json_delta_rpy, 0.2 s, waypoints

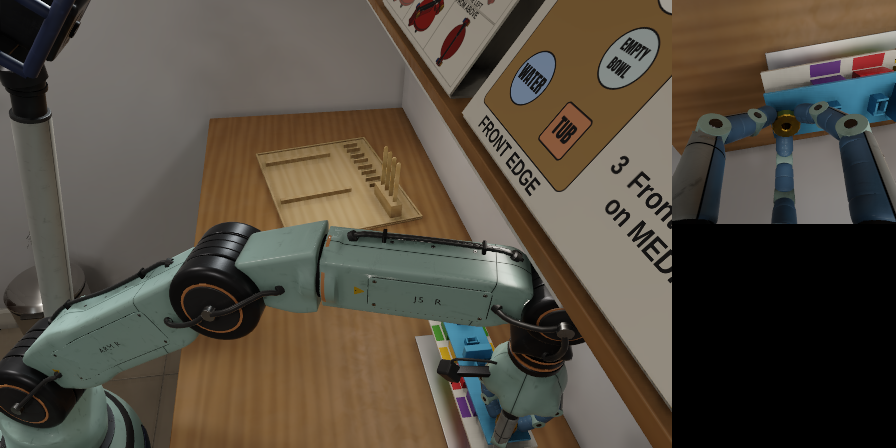R 587 -170 135, 2 6 -100, 63 77 6, 22, tips 0 -17 146, 17 10 147, -18 11 146. Base. Camera 320 -516 756, 10 78 -62, 99 -12 0

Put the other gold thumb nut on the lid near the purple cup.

{"arm": {"position": {"x": -0.4, "y": 1.8, "z": 0.0}, "rotation": {"roll": -0.5, "pitch": -0.1, "yaw": -29.5}, "grip": 0.05, "thumb": {"thumb_x": 0.0, "thumb_y": 8.1, "thumb_z": -3.8}, "index": {"index_x": -16.7, "index_y": -6.7, "index_z": -7.9}, "middle": {"middle_x": 16.2, "middle_y": -7.6, "middle_z": -8.0}}, "base": {"forward": 0.0, "left": -0.7, "turn_left": 0.0}}
